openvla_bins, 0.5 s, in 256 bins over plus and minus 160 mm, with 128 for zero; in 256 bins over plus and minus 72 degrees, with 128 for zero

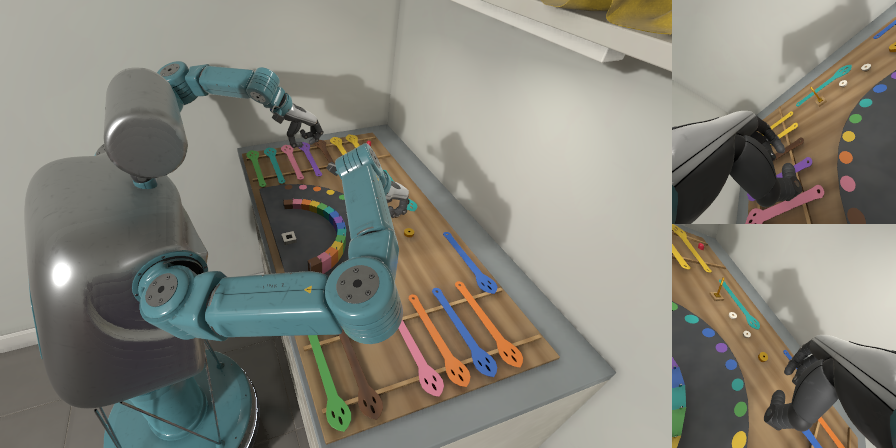R 119 -6 883, -1 75 67, 84 -36 42, 17, tips 17 25 106, 17 69 107, 6 44 74. L -90 -230 1122, -1 74 67, -86 33 -38, 10, tips 17 -29 107, 17 -65 108, 6 -43 74. Base. Camera 719, 1 -74 -67

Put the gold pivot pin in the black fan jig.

134 118 150 128 128 128 46 128 128 128 128 128 128 128 128 128 219 148 135 128 136 135 28 128 128 128 128 128 128 128 128 128 128 128 128
